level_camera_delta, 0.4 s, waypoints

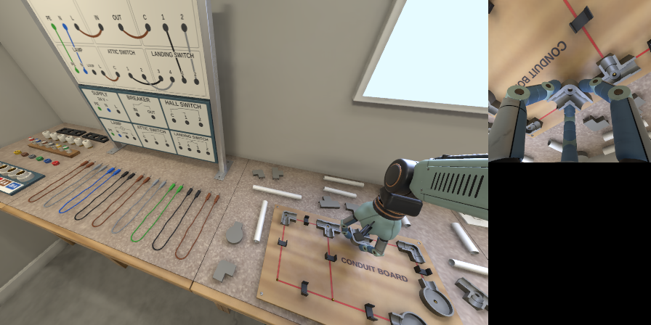R 338 484 218, 1 100 0, -4 0 100, 31, tips 0 -23 146, 21 12 145, -21 12 146. Base. Camera 543, 0 65 76, 100 0 0

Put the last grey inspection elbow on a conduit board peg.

R352498448500505501486t500509496i489494495m512492494 B500500500
